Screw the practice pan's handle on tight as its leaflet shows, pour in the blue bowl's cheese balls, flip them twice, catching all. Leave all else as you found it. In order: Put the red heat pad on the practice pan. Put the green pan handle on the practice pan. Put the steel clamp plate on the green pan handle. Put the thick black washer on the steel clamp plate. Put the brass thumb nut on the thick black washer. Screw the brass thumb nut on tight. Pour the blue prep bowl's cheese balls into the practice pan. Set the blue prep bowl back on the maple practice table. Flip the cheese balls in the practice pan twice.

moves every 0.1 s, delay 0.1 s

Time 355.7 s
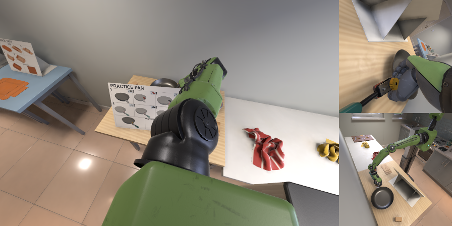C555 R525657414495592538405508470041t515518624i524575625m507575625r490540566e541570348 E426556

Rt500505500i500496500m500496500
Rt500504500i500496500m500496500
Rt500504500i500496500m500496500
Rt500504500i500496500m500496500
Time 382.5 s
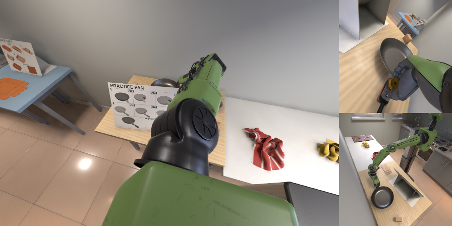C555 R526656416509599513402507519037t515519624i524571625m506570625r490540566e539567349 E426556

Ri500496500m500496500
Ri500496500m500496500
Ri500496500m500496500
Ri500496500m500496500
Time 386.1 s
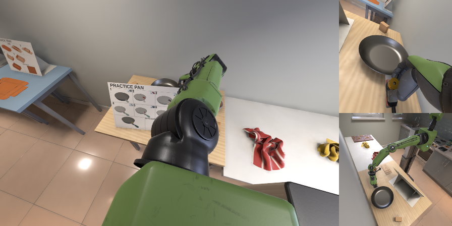C555 R526656417500599489423507564035t515519624i524570625m506569625r490542556e540568349 E426556

Rr500497507
Rr500499506
Rr500500504
Rr500501503
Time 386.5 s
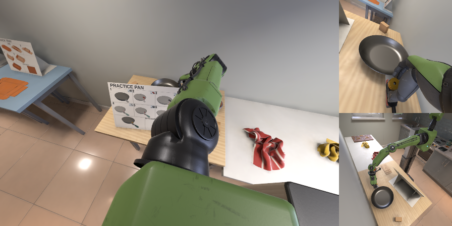C555 R526656417500599489423507564043t515518624i524575625m506576625r490540565e540568349 E426556

R500500499501499499500m500500501
R499500498503492498500
R499500497506483496500
R499500497509476495500
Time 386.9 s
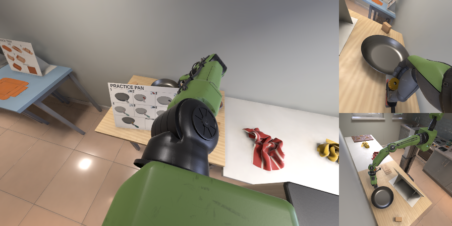C555 R526657416504600494417507555043t515518624i524575625m506576626r490540566e540568349 E426556

R499499498510472494500
R499499498510474495500
R500500498509478497500
R500500498506487499500
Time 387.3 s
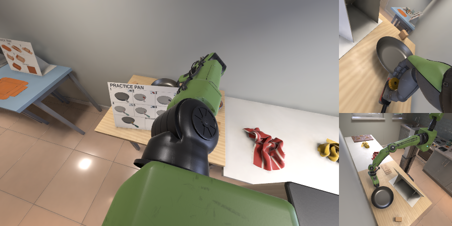C555 R526656416510599510403507523043t515518624i524575625m506576626r490540566e539567349 E426556

hold
hold
Rt500504501i500497501m500495500
Ri500496501m500494500
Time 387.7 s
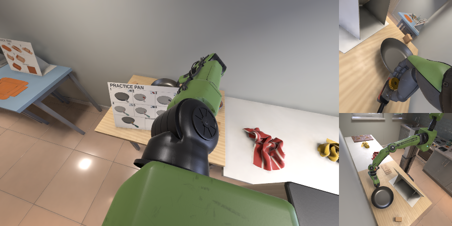C555 R526656416509599513402507519042t515518624i524575625m506575626r490540566e539567349 E426556

R500499499t500499500i500496500
Rt500499500i500494500m500494500
Ri500494500m500494500
Ri500495500m500494500
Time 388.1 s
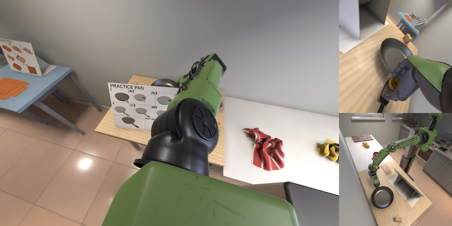C555 R526657416509599513402507519035t515518625i524568626m506567626r490540566e540567349 E426556

Ri500494500m500499500
Ri500494500
Rt501504500i500498500m500497499
Rt501510498i499496498m500494498r500500499
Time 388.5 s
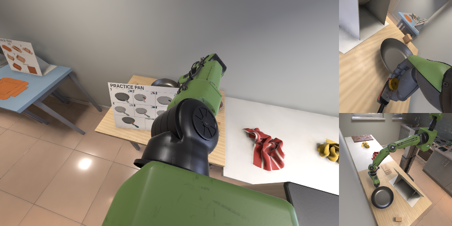C555 R526656416509599513402507519031t515519625i524565626m506565626r490540566e540568349 E426556

Rt502519496i498492497m500490496r500500497
Rt502525493i498488495m500487494
Ri498488496r500500497
Rt502523494i498486496m500486495r500500497
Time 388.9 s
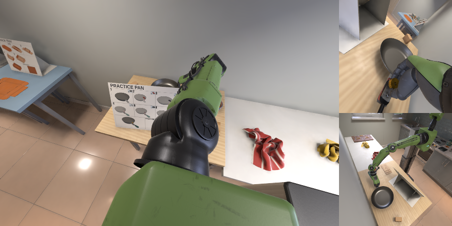C555 R526657416509599513402507519023t515525624i524564625m506564625r490541563e540567349 E426556

hold
Rr500500497
Rm499486494r500501497
R501500500498504500500
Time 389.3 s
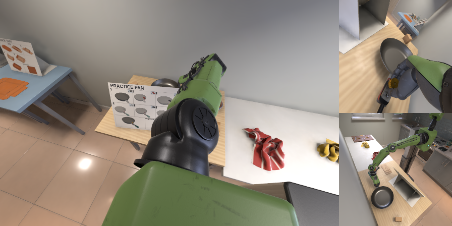C555 R526656416509599513402507519023t516525624i524563626m507563626r490541559e540568349 E426556

R501500500496508501500t501523493r500501497
R501500501495513502500
R501500501494516502500
R502500501493517502500t503523493r500501499
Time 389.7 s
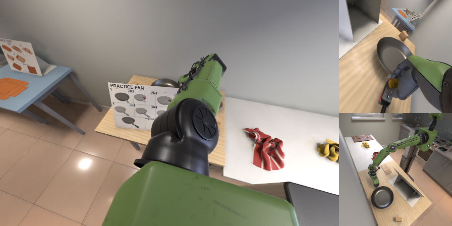C555 R526657416508600503407507537023t515525624i524563626m506563625r490542556e540567349 E426556

R502500501493517503500
R502499501493517503500
R502499501493517504500
R502499501494515504500
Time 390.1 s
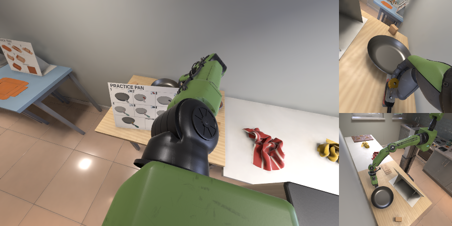C555 R526656416503600492418507557023t515525624i524563626m506563625r490543556e540567349 E426556

R502500501495512503500
R501500500497507502500
R501500500499503501500
hold
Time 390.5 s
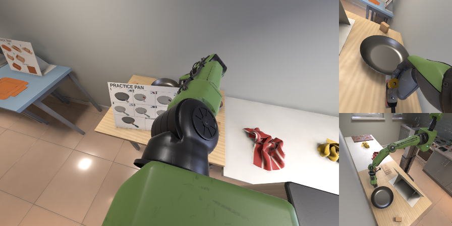C555 R526656416499599488423507564023t516524624i524563626m506563625r490543556e540568349 E426556

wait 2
Rt501512497i499494498m500494498
Rt500501500i500500501m500499500
Rt500499500i500502500m500501500
Rt500498500i500503500m500503500
Rt500497500i500504499m500504500
Rt500493500i500510500m500510500r500499502
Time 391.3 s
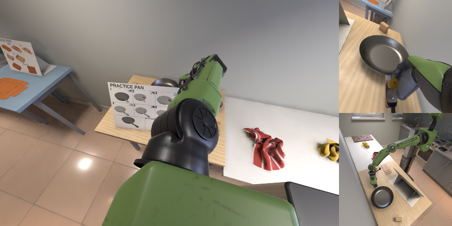C555 R526656417499599488423507564028t516522624i525566626m506566625r490543556e540568349 E426556

Ri499511499m500510500r500499505
Rt499498500i499507500r500499505
Rr500499506
Rr500499505
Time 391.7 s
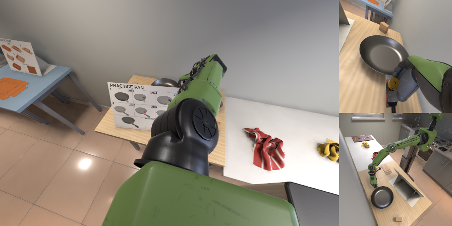C555 R526656416499599488423507564044t515517624i524576626m506576625r490541561e540568349 E426556

Rr500499504
hold
R499499499502496499500r500500501
R499499498505488496500r500500501
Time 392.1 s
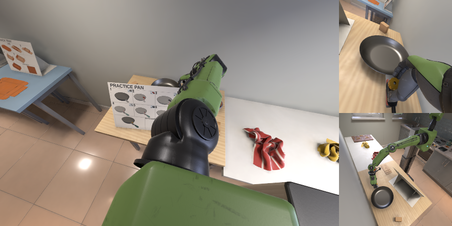C555 R526656416499599488423507564043t515518624i524576626m506576625r490540565e540568349 E426556

R499499497508479495500
R499500496510473494500
R500501496510473495500
R500500497509475496500
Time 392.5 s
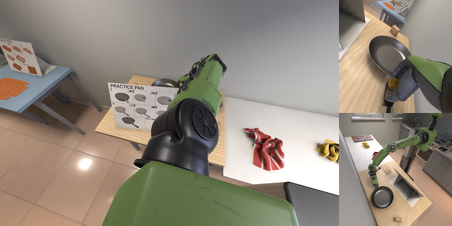C555 R526657416508600502408507538043t515518624i524576626m506576625r490540566e540567349 E426556

R500500498507482498500
hold
hold
hold
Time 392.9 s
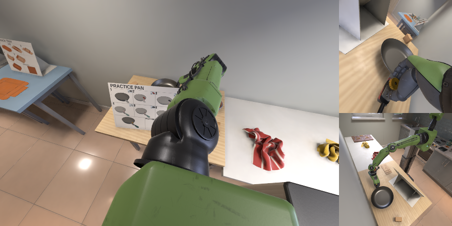C555 R526657416509599512402507519043t515518624i524576626m506576625r490540566e540568349 E426556

R500498501t500505500i500494500m500495500
R500497501
Rt500505500i500494500m500495500
Rt500504500i500494500m500495500
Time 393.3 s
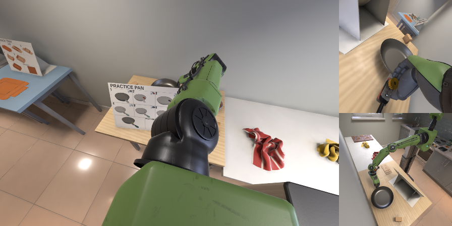C555 R526656416509599512402507519033t515522624i524570626m506571625r490540566e539567349 E426556

Rt500504500i500494500m500495500
Rt500504500i500494500m500495500
R500500500498504501500t500501500i500499499m500495500
R501500501496508501500t500499500m500495500
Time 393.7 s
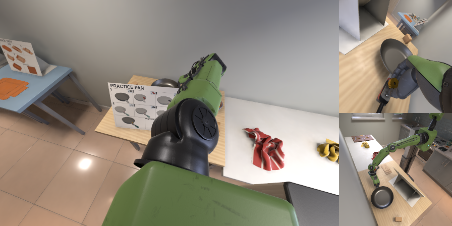C555 R526656416509599511402507521027t515524625i524566626m506566625r490540566e540567349 E426556

R501500501495512501500t501510497i499493498m500497498r500500499
R501499501494515502500t502518495i499489498m499494497r500500497
R501499501493517503500t502520495i499488498m499493497
R501500501493517503500i498489497r500500497
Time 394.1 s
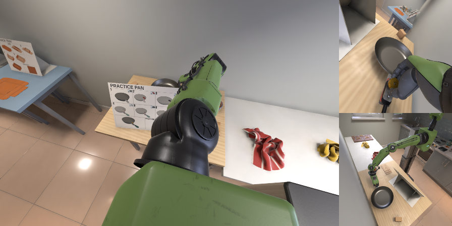C555 R526656416507600499410507542024t514526624i525565626m506566625r490540563e540567349 E426556

R501500502493517503500t504518495m500492497r500500497
R501500502494517503500
R501500502495515503500r500500497
R501500501496512503500t503520494i498488496m500492497r500501497
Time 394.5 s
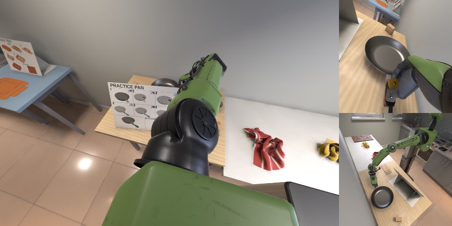C555 R527656416502600490420507559024t514526624i524565626m506565625r490540560e540568349 E426556

R501500500497507502500t504523493i498486496m500491497
Rt504525492i498485495m500490496r500501497
Rr500501498
hold
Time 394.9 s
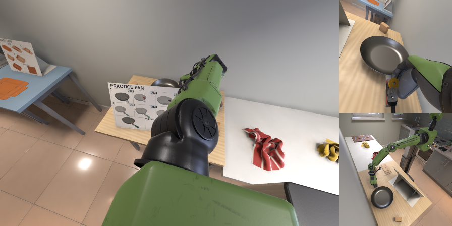C555 R527656416499599488423507564025t514526624i525565626m506565625r490542556e540568349 E426556

Rt503519495i498489497m499492498
Rt501507499i499496499m500497499
Rt500499500i500501500m500501500r500499501
Rt500498500i500502500m500502500
Rt500497500i500503500m500503500
Rt500496500i500504500m500504500
Rt500493500i499511499m500509500r500499504
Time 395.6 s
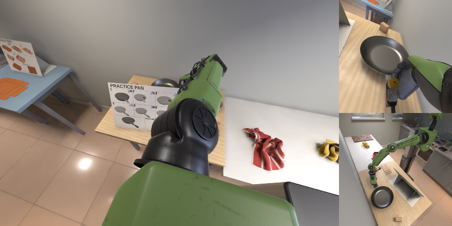C555 R527656416499599488423507564031t514523624i525569626m506569625r490541557e540568349 E426556

Rt501495500i499508500m500507501r500499506
Ri499505500
Rm500501500r500500505
Ri500499500
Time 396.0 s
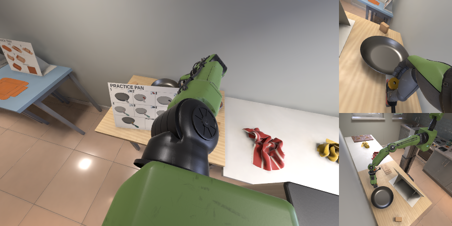C555 R527656416499599488423507564043t515518624i524577626m506576626r490540564e540568349 E426556

hold
R499500500500499500500
R499500499503492498500
R498501498507483496500
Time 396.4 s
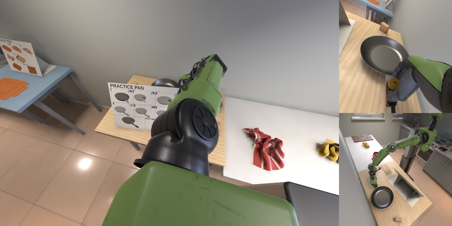C555 R526656416501599489421507561043t515518624i524576626m506575625r490540566e540568349 E426556

R498501498510476495500
R499501497511473494500
R499500497510474495500
R500500497509478497500
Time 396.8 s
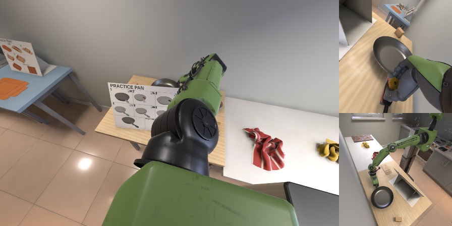C555 R526657416509599506405507530043t515518624i524576626m506575625r490540566e540567349 E426556

R500499499505486499500
hold
hold
hold
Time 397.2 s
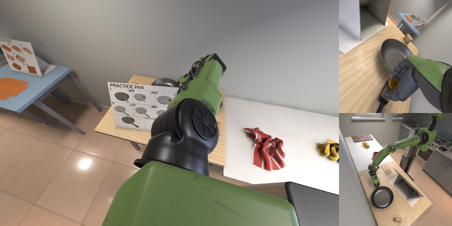C555 R526656416509599512402507518043t515518624i524576626m506575625r490540566e539567349 E426556

R500501499t500504500i500495500m500496500
R500502498t500505500i500494500
R500502498501500500500t500505500i500494500m500495500
Rt501500500i500493500m500495500
Rt500499500i500493500
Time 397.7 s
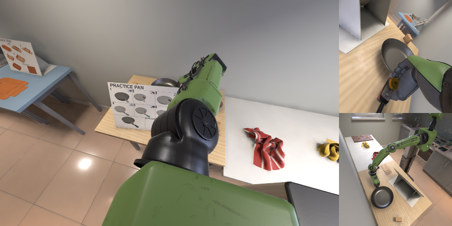C555 R526657416509599512402507518035t515519625i524569626m506570625r490540566e540568349 E426556

R499501500499501500500i500493500m500495501
R500500501498505500500i499498499m500495500
R501500501496508501500i499500499m500495500
R501500501495512502500t501503499i499497499m500499499
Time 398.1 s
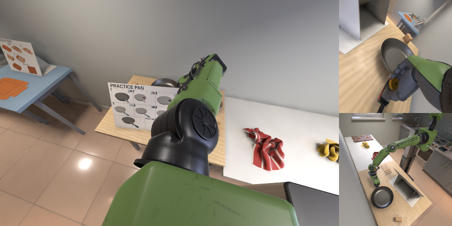C555 R526657415509599509403507524033t514518625i524565625m506566626r490540566e540567349 E426556

R501500501494516502500t501510499i499493499m500497499
R501499502494517502500t501518497i499489498m500492497r500500497
R502499501493517503500t502524494i498486496m499488495
R502500501493517504500t502523493i498486495m499487494r500500497
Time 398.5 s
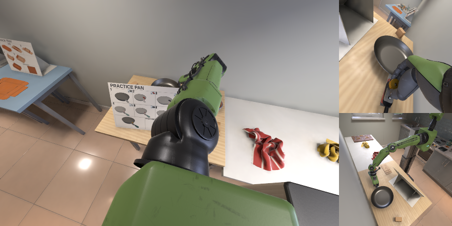C555 R526657416508600500410507542025t514524624i524562626m507565625r490540564e540567349 E426556

R502500502494517504500t504524493i498485495m499485494r500500497
R502500502494515504500
R502500501495512503500r500500497
R502500500497507502500r500501497
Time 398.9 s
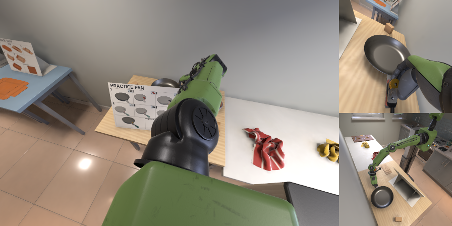C555 R526656416500599489421507561023t514524624i525561625m506564625r490540561e540568349 E426556

hold
hold
Rt505525492r500501498
Rt504519495i497489496m500490496
Rt501506499i499496499m500496499r500500499
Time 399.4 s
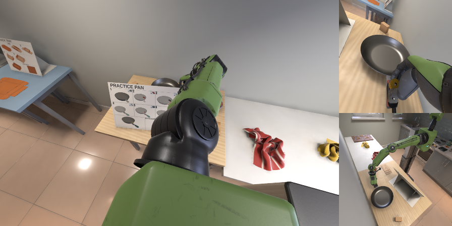C555 R527657416499599488423507564023t514524624i525561626m506564625r490542557e541568348 E426556

Rt500499500i500501500m500501500r500499501
Rt500498500i500502500m500502500
Rt500497500i500503500m500503500
Rt500496500i500503500m500504500
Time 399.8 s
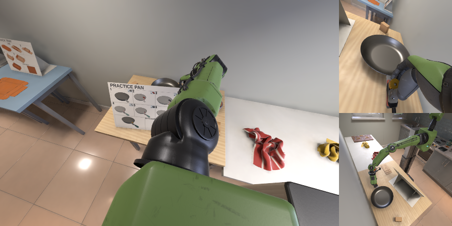C555 R527656416499599488423507564029t514522624i525564626m506567625r490541558e540568349 E426556

Rt500493500i500514499m500509500r500500504
Rt501497500i500515499m500509500r500499506
Ri499511499m500506500r500499506
Ri499502500m500501500r500500504
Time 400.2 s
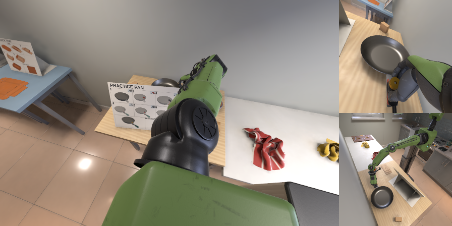C555 R527656416499599488423507564045t514517624i525578625m506576625r490540563e540568349 E426556

Ri499498500r500500503
Ri499497500
R499500500501499499500
R498499499503492498500
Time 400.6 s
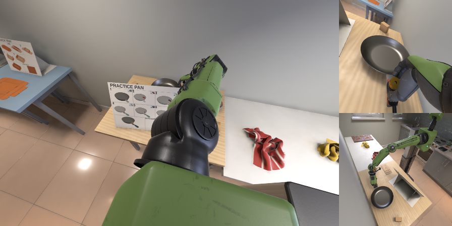C555 R527657416499599488423507563043t515517624i524576625m506576625r490540566e540568349 E426556

R498497498506483496500
R498497498509476494500
R499498498511473494500
R499499497511474496500
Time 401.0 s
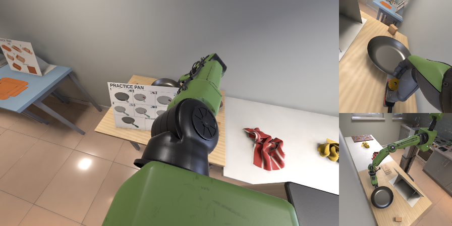C555 R526656416508600501408507538043t515517624i523576625m506576625r490540566e539567349 E426556

R500499497509478498500
R500500498506487499500
hold
hold
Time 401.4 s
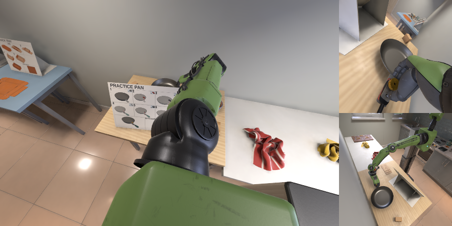C555 R526656416509599512402506519043t515517624i523576625m506576625r490540566e539567349 E426556

R500499499
hold
hold
R500499500t500504500i500497500m500496500
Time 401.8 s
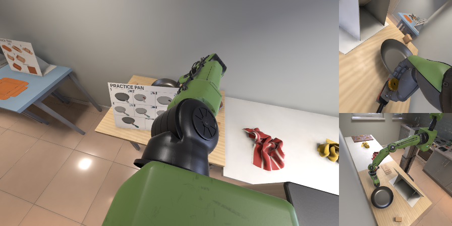C555 R526656416509599512402507519043t515517624i523576625m506576625r490540566e540568349 E426556

R500498500t500505500i500496500m500495500
Ri500496500m500495500
R501499500t500504500i500496500m500495500
Rt500504500i500496500m500495500
